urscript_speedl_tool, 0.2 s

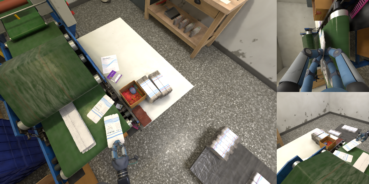R -135 759 -56, -28 25 92, -62 68 -38, 0, tips 0 -8 145, 8 2 145, 0 8 145, -8 -2 145. Base. Camera 1636, 0 93 36, 100 0 0

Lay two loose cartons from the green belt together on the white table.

speedl(in_tool([-0.053, -0.141, -0.111, 0.37, 0.12, 0.09]), a=5)
rq_move(255)
set_thumb([0.000, 0.000, 0.000])
set_index([0.004, -0.006, 0.008])
set_middle([0.000, 0.000, 0.000])
set_ring([0.000, 0.000, 0.000])
set_base([0.000, 0.000, 0.00])
